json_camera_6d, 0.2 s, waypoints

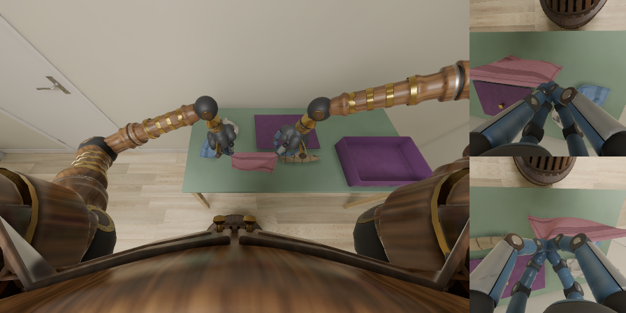R 222 -24 777, -26 50 83, -70 -69 19, 2, tips 0 -12 175, 10 -2 173, -2 9 173, -11 -1 174. L -25 -27 773, 26 49 83, -69 70 -20, 0, tips 0 10 183, 7 -2 182, -6 -5 181, -13 6 181. Base. Head 0 62. Camera 1786, 0 -46 -89
{"right": {"position": [0.222, -0.024, 0.777], "rotation": [-0.669, 0.525, -0.526, -0.695, -0.692, 0.194], "gripper": 0.002, "thumb": [0.000, -0.012, 0.175], "index": [0.010, -0.002, 0.173], "middle": [-0.002, 0.009, 0.173], "ring": [-0.011, -0.001, 0.174]}, "left": {"position": [-0.025, -0.027, 0.773], "rotation": [0.678, 0.518, -0.522, -0.687, 0.699, -0.199], "gripper": 0.000, "thumb": [0.000, 0.010, 0.183], "index": [0.007, -0.002, 0.182], "middle": [-0.006, -0.005, 0.181], "ring": [-0.013, 0.006, 0.181]}, "base": [0.000, 0.000, 0.000], "head": [0.000, 1.083]}

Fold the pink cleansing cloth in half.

{"right": {"position": [0.231, -0.012, 0.775], "rotation": [-0.664, 0.524, -0.533, -0.703, -0.681, 0.206], "gripper": 0.000, "thumb": [0.000, 0.000, 0.167], "index": [-0.007, 0.000, 0.162], "middle": [0.000, -0.007, 0.162], "ring": [0.007, 0.000, 0.162]}, "left": {"position": [-0.017, -0.016, 0.770], "rotation": [0.674, 0.511, -0.533, -0.691, 0.692, -0.210], "gripper": 0.000, "thumb": [0.000, -0.019, 0.165], "index": [-0.031, 0.000, 0.158], "middle": [0.000, 0.032, 0.157], "ring": [0.023, 0.000, 0.157]}, "base": [0.000, 0.000, 0.000], "head": [0.002, 1.083]}
